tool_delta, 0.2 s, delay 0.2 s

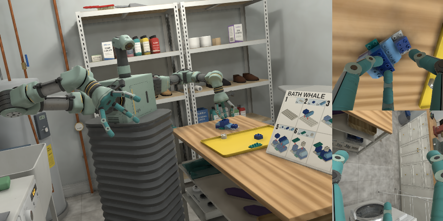R -156 195 964, 69 62 -37, -19 -34 -92, 142, tips 0 -82 147, 71 41 147, -71 41 147. L 309 421 1747, 13 99 -11, 76 -17 -63, 43, tips 0 50 147, 17 -8 148, -17 -9 148. Base. Camera 501, -3 19 98, 99 13 0

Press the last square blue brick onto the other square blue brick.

R500500500500500500500 L500500498500500500498t500500500i498500499m502500498 B500500500
